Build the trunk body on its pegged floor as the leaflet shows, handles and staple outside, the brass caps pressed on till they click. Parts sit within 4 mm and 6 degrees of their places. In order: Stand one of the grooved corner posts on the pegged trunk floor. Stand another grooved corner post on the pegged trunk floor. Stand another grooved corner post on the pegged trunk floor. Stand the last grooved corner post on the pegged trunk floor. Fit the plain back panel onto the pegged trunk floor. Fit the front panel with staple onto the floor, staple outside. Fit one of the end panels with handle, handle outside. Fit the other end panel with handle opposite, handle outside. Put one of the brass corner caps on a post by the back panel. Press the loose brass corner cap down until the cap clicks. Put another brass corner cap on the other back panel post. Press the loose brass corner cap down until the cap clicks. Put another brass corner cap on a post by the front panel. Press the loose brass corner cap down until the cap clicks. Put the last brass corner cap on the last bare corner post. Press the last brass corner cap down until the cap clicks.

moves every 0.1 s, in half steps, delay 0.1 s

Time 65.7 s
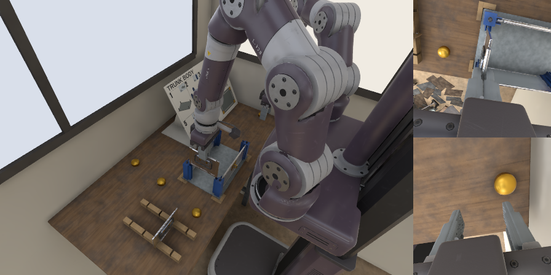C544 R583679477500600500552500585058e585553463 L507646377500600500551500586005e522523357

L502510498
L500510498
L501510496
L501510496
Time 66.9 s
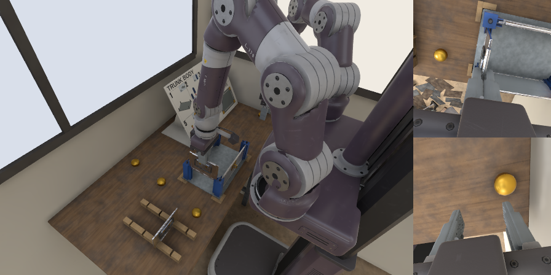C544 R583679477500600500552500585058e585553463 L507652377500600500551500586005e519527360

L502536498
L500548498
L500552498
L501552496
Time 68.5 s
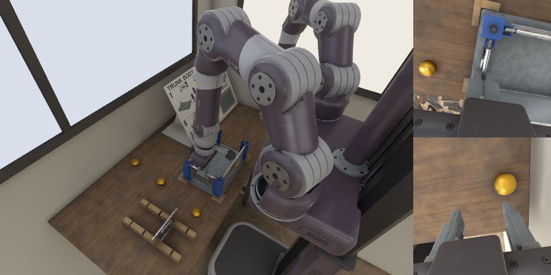C544 R583679477500600500552500585058e585553463 L507670377500600500551500586013e513543369

L501490496500502500500
L498474491500506500500
L493458484500510500500
L487460473502520500500e496464469
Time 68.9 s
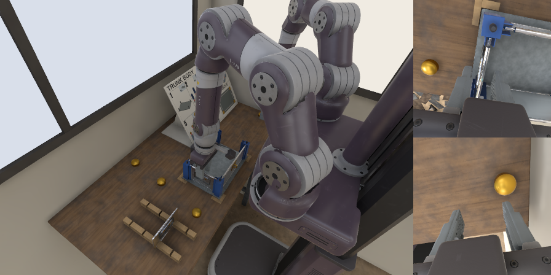C544 R583679477500600500552500585058e585552463 L507668377500600500553500585030e513541368

L481472463500530500500e489474463
L476484456500536498500e484488460
L474492456500536498500
L477494454500538500500
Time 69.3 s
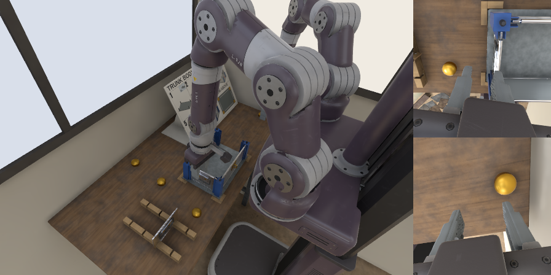C544 R583679477500600500552500585058e585553463 L503661370500600500568500573030e512535361

L477494454500538500500
L477494454500538500500
L477494454500536500500
L474494456500536500500
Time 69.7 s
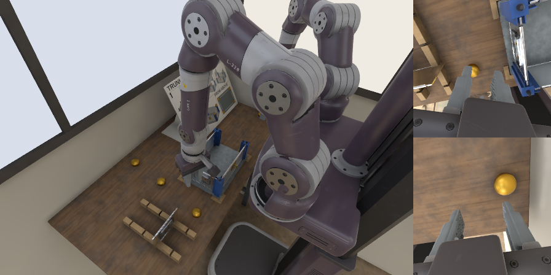C544 R583679477500600500552500585058e585553462 L498660361500600500586500551030e506534354

L474494456500536500500
L474492458500536500500
L472492457500538500500
L472492456500538500500
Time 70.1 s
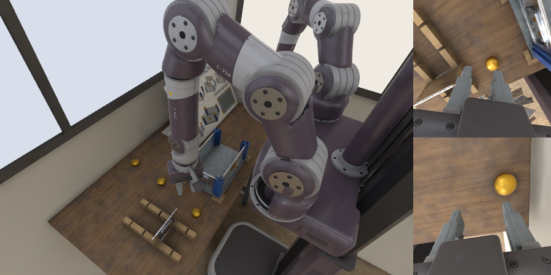C544 R583679477500600500552500585058e585553462 L493660352500600500596500527030e500533347

L474492456500536500500
L474492456498536502500
L474494458498536502500e499498463
L474492458500536502500e495498464
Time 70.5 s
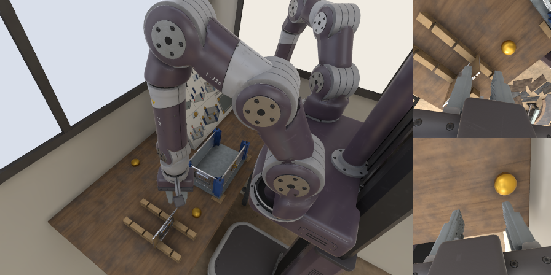C544 R583679477500600500552500585058e585553462 L487659343500600500600500499030e495532339

L474492456500538500500
L474494456500536500500e481496465
L474496458498536500500
L474494458498534500500
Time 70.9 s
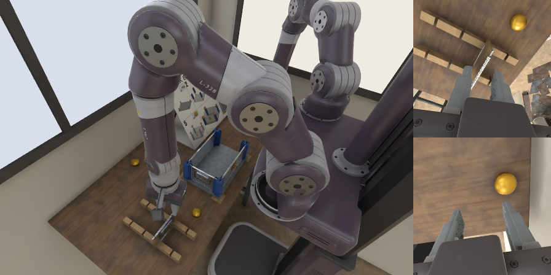C544 R583679476500600500552500585058e585553463 L482658333500600500596500472030e491531331

L477498461500532500500
L482506470500524500500e495510476
L488512481500516498500e586538481
L492508490500508498500e499512494
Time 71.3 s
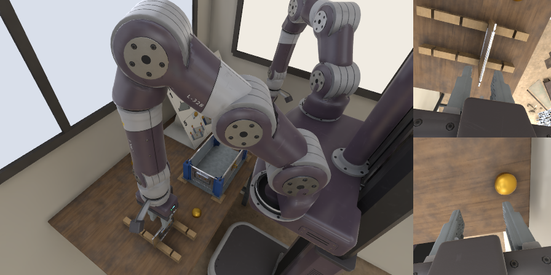C544 R583679476500600500552500585058e585552463 L477658326499600500587500451030e488531325

Le592532490
Le597526494
L500498498500500500500e601522496
L500498498e508500502
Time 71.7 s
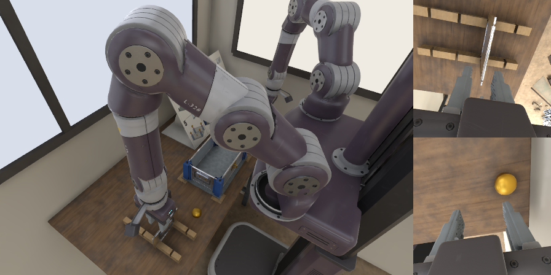C544 R583679476500600500552500585058e585552463 L476660325500600500585500447030e486533324

Le508502502
L504500501
L510506512502500498500
L514516523
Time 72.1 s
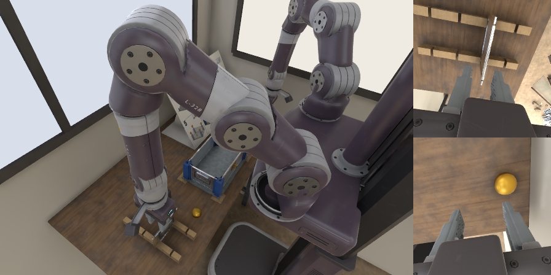C544 R583679476500600500552500585058e585552463 L476660325499600499585500447030e487533324

L514530521
L513540515500500500500
L511538506
L508530500
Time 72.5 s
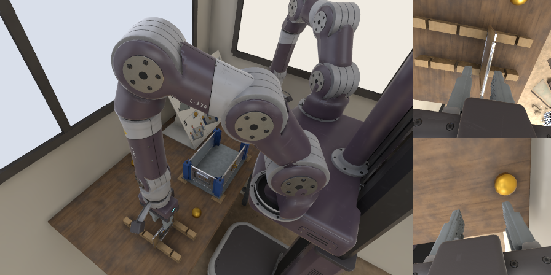C544 R583679477500600500552500585058e585552463 L478666329501600500585500447030e487538327

L504518499
hold
hold
L502498498500500500470
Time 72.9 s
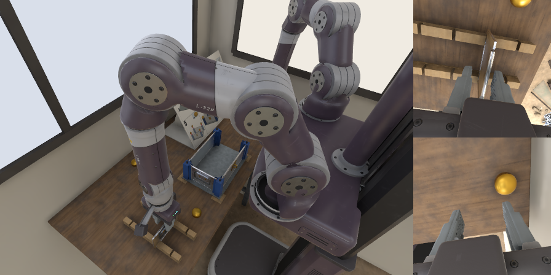C544 R583679476500600500552500585058e585553463 L479670329501600500585500447030e487543328

hold
hold
hold
L502494498
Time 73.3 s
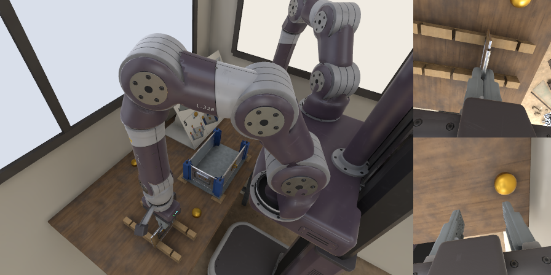C544 R583679476500600500552500585058e585553463 L479670329501600500585499447005e487543328

L502474500
L505450507500496500500
L521438529500486500500
L537436550498474500500
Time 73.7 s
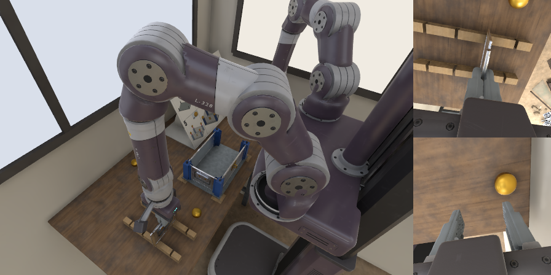C544 R583679476500600500552500585058e585553463 L479665330501600500586500448005e488537328

L544446566498468500500
L547460571500466500500
L545470567502466500500
L542476556502470498500
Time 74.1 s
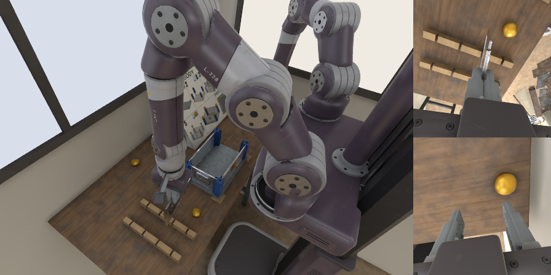C544 R583679476500600500552500585058e585553463 L485653341500600499594500465005e497526340

L540478553502472498500
L544474562502468498500
L551474572502464498500
L553480578502462498500
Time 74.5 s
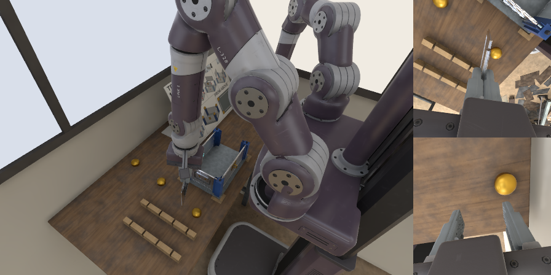C544 R583679476500600500552500585058e585552463 L495646357499600499599501490005e507520349

L550484582502460498500
L549490581502460498500
L547494579502462498500
L549494578502462498500
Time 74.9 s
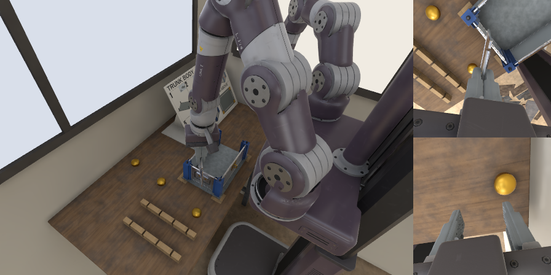C544 R583679477500600500552500585058e585553463 L505643374499600499598501518005e519519358

L549494580502460498500
L549494580502460498500
L549494580502460498500
L549492580502460500500
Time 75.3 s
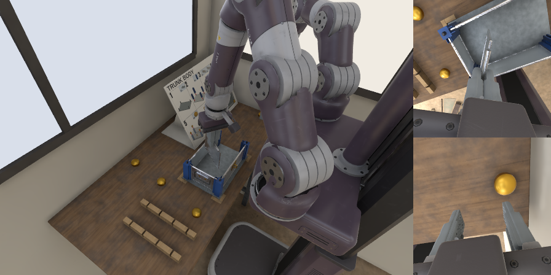C544 R583679477500600500552500585058e585552463 L514642389499600499591501542005e527520366

L549494580502462500500
L549494580502462498500
L549494580502460498500
L547496577502462498500
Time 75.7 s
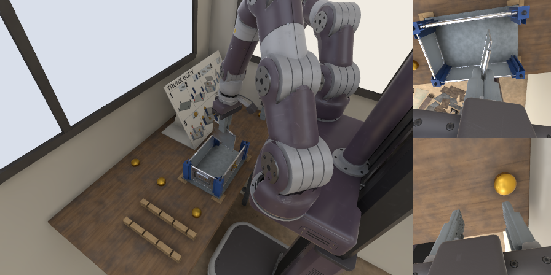C544 R583679477500600500552500585058e585552463 L526641408499600500573501568005e535523373

L544502572503464496500
L532514552503474496500
L520524531502484498500
L510518512
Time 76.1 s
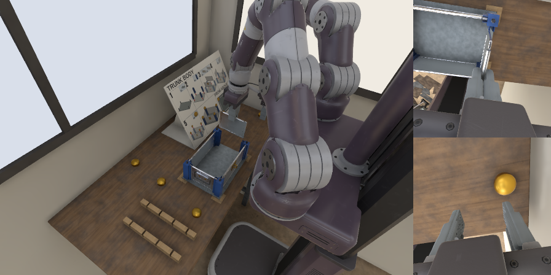C544 R583679477500600500552500585058e585552463 L534641422500600500555500583005e540529380

hold
hold
hold
hold
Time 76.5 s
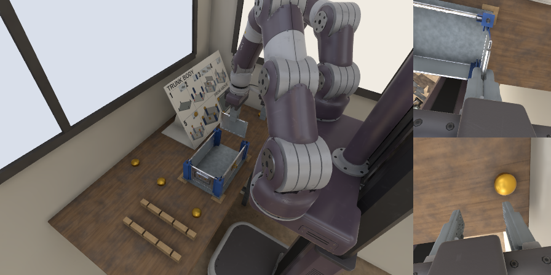C544 R583679477500600500552500585058e585552463 L536645425501600501552499586005e541531382

L501502496498500502500
L501504494
L503506495498500502500
L503508495
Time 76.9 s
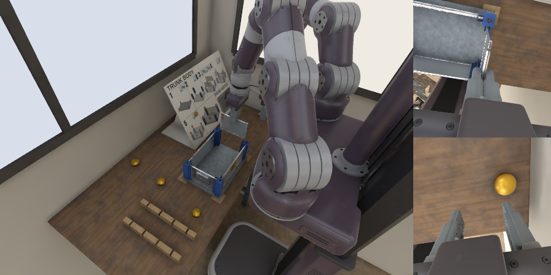C544 R583679477500600500552500585058e585552463 L536645424500600499552500586005e541532382

L501510496
L501510496
L500510498
L500508498
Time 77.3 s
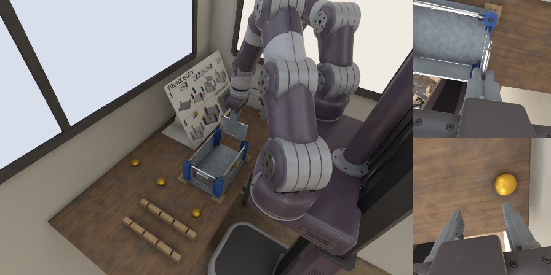C544 R583679477500600500552500585058e585552463 L536648424500600499552501586005e541533384

L500508498
L501510496
L501510496
L501508496
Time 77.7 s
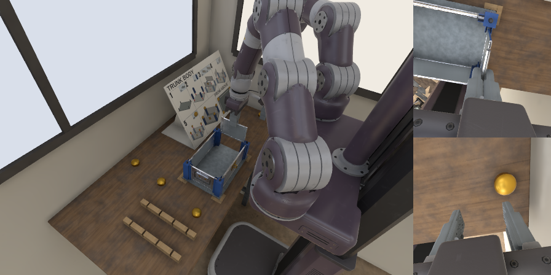C544 R583679477500600500552500585058e585552463 L536651424500600499552501586005e541535385

L500506498
hold
L501500496
hold
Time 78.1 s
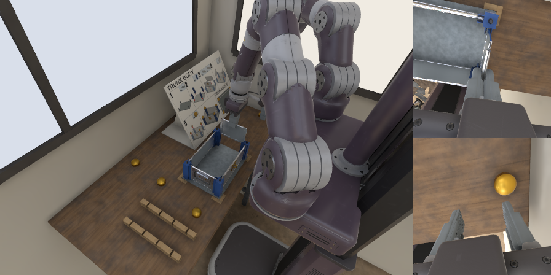C544 R583679477500600500552500585058e585552463 L536652424500600499552501586005e541536386

hold
L501516496
L501536496
L500550498
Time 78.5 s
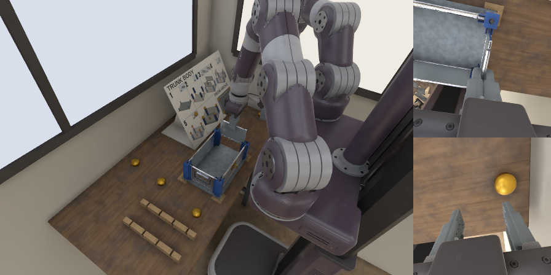C544 R583679477500600500552500585058e585552463 L536655424500600499552501586005e541537386

L500552498
L500550498500500500500
L501544496
L501532496
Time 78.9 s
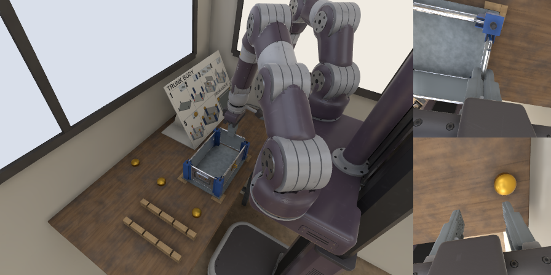C544 R583679477500600500552500585058e585552463 L536666424499600498552502586005e540545391

L500518498
L500508498
L501506496
hold
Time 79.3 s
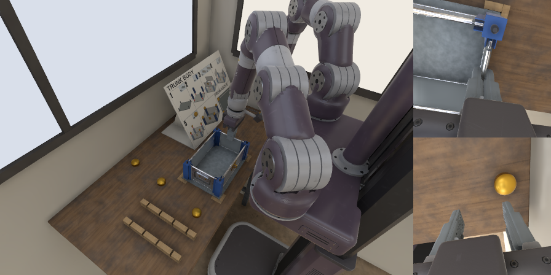C544 R583679477500600500552500585058e585552463 L536670424499600498552502586005e540550394

hold
R494492521
R489488543
R488496547
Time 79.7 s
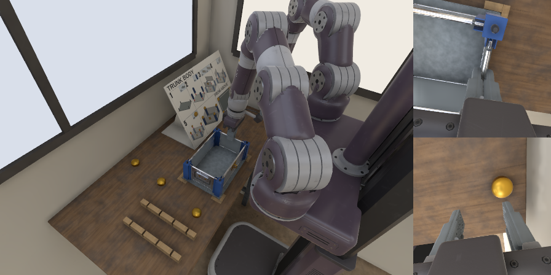C544 R582678480500600500552500585058e585552463 L536671424499600499552502586005e540550394

R491506535502500500500
R494506519
hold
hold
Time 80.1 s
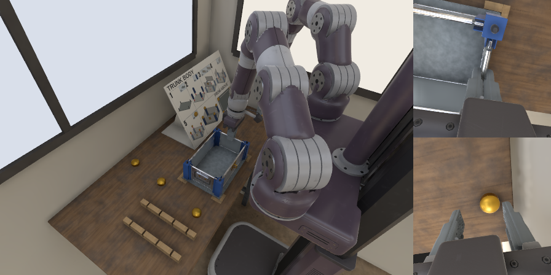C544 R580680487500600500552500585058e584554465 L536671424499600498552502586005e540550394

hold
hold
R507516497 L501498496500500500525
R509534498 L501496496
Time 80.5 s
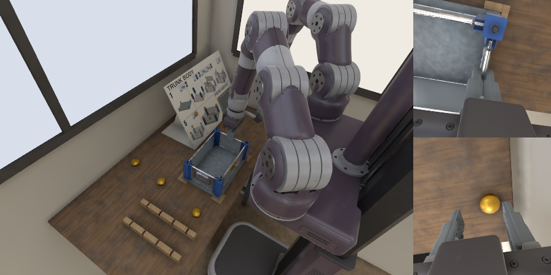C544 R580679486500600500552500585058e584554465 L536671424499600499552502586005e540550394

R507538497 L500494498
R505532497500500500460 L498490500
R502518498500500500460 L493474496500496500500
R499502496500500500460 L483458492500492498528
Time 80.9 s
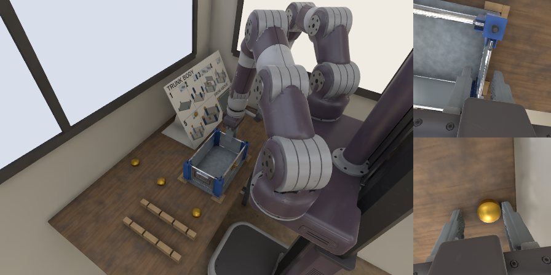C544 R582687486500600500552500585056e585561468 L536670424499600499552502586030e540549393

R492478490502500500467 L460454488500482498500
R482460480 L436462483500470500500
R459454463 L425476478500464500500
R438460444 L421490478500464500500
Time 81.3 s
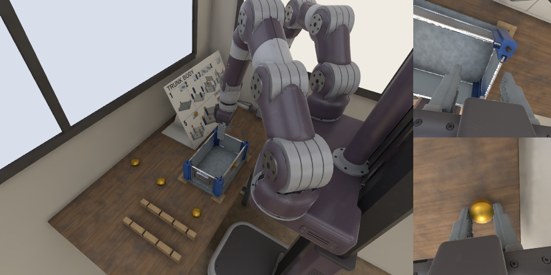C544 R579683484500600501552499585032e583558466 L525661422500600499537501593058e534542389

R428464434 L419498477500464500500
R424466431498500500500 L421504480500464502500
R424466431 L422508480500464502500
R424468431 L423508478502464502500
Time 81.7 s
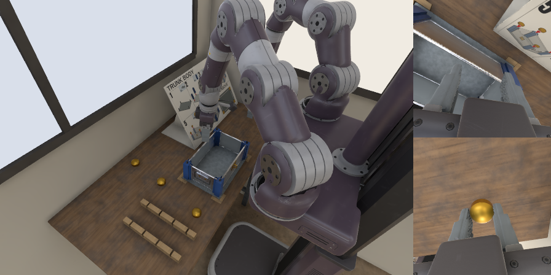C544 R563675471501600501552499585032e571550457 L508661418501600499511501599058e523543385

R422468431 L423510478502464502500
R422468431 L422514480500464502500
R424468431 L422518480500464502500
R422466431498498502500 L421520480500462502500
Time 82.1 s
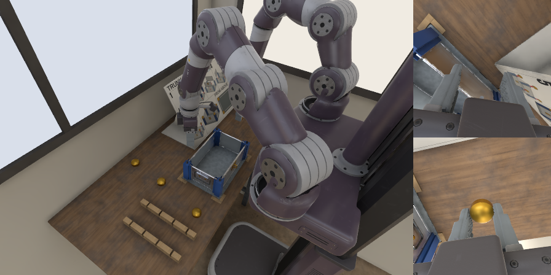C544 R546669457501600501552499585032e560544444 L491664414501600499483501599058e512546382

R424466431 L421520480500464502500
R424468431 L421520480502464502500
R426468434 L422522480502464502500
R429470438 L421522480500464502500
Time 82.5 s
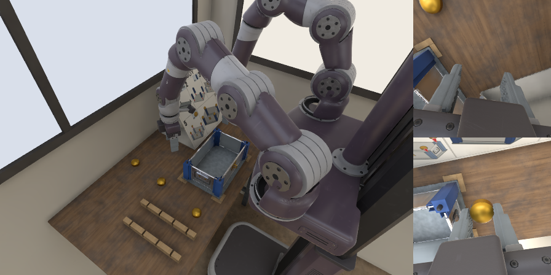C544 R532663445500600500552499586032e552539431 L476668410501600499461501592058e501553379

R445476450 L421522480500464502500
R462482466 L421522480502464502500
R481490482 L422522482502464502500
R495496495500498500500 L422522482500464502500
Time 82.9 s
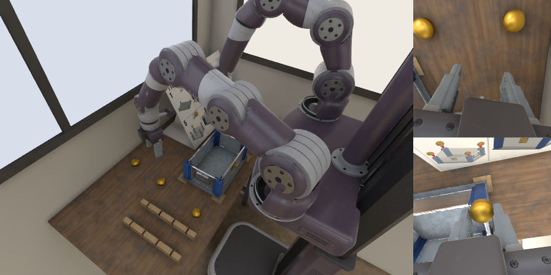C544 R519658434500600500552500586032e548537422 L457674405501600499435501576058e492563374

L426520483500466502500
L430520483500466502500
R500498498 L446514487501474504500
L463510490501482504500
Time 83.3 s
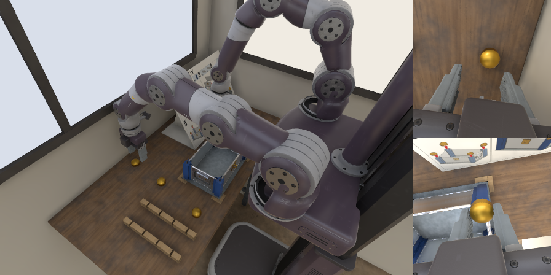C544 R519658434500600500551500586032e547537422 L441678402501600499418502557058e485576369

L482504496500492502500
hold
hold
L502498498
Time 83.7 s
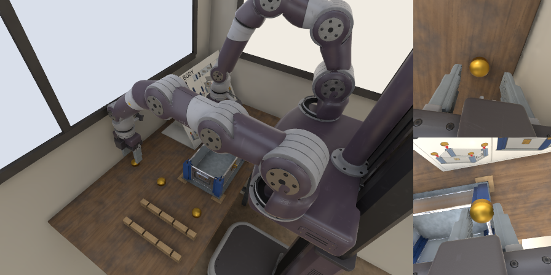C544 R519658434500600500551500586032e547537422 L438679401500600499415501552058e483581368

hold
hold
R506510499
R511520498
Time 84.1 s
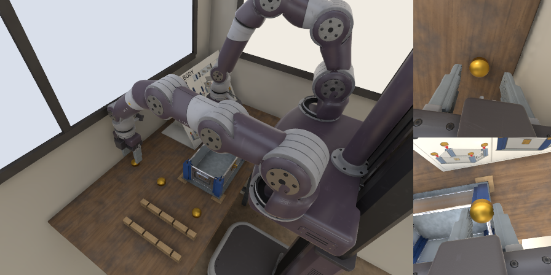C544 R519658434500600500551500586032e547537422 L437679401500600499415501552058e483581368

R511526498
R509524498
R507520497
R505516497
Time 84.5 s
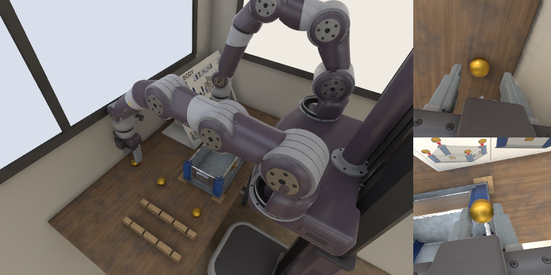C544 R520663434500600500551500586032e545540423 L438679401500600499415501552058e484581368

R507518497
R507514497500500498515
R504504499500500500500
R502500500
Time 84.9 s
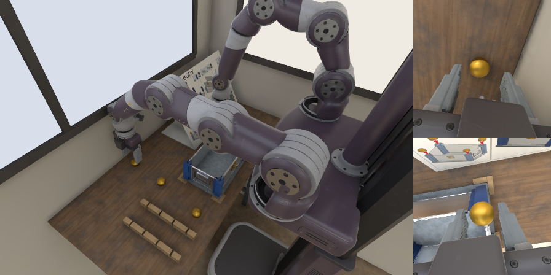C544 R521665434500600500551499586048e544542423 L438680401500600499415501552058e484581368

R502492500
R502484498
R502476498
R502472498
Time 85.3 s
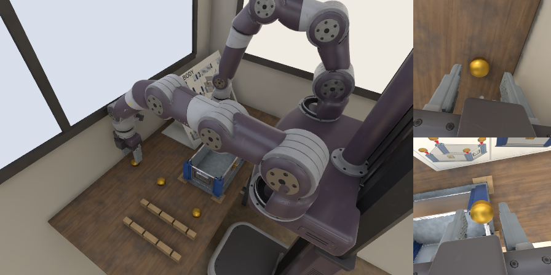C544 R521663434500600500551500586048e545541423 L438679401500600499415501552058e484581368

R502482498
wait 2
R502498500500500500460
R502498498500500500460
R502498498500500500460
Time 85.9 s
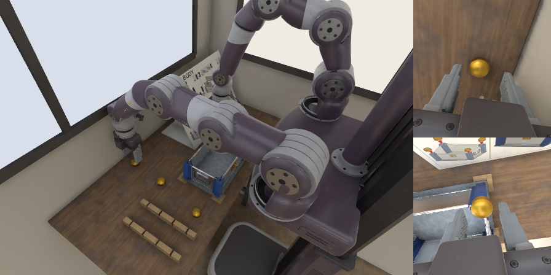C544 R521660434500600500551500586048e547538422 L437679401500600499415501552058e484581368

hold
hold
hold
R502498498500500500476
hold
